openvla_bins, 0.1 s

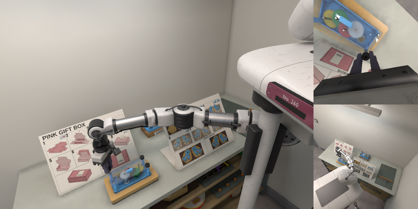R -224 296 811, 8 88 46, -27 47 -84, 22. Base. Camera 730, -9 -88 -46

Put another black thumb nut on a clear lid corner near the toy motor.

128 128 128 128 128 128 0 128 128 128
